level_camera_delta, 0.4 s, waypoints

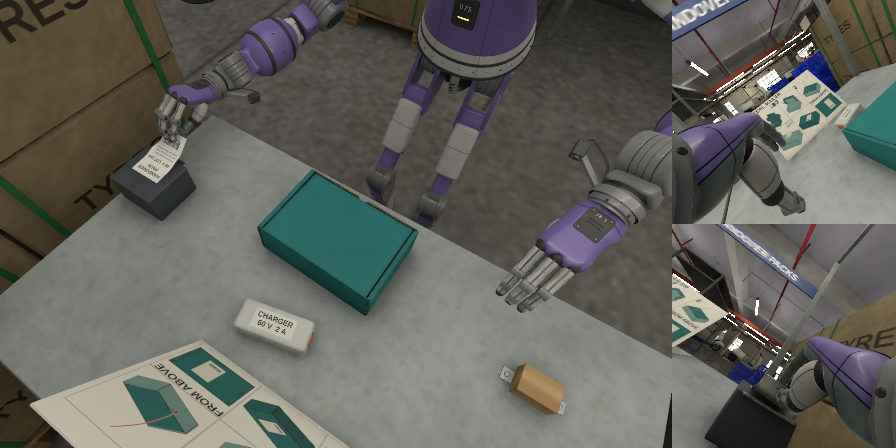R -337 593 567, -45 55 -70, -30 -84 -46, 0, tips 15 41 123, 20 53 125, 4 53 125, -12 49 121. L 278 498 207, -29 93 -24, 70 38 60, 76, tips 15 -1 124, 21 -92 125, 4 -92 126, -12 -93 122. Base. Camera 702, 2 86 51, 100 -2 0

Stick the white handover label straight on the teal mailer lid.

R510444517500500500500t501504499i500497499m500499499r500500500 L500500500500500500499t500500500i500500500m500500500r500500500 B500500500
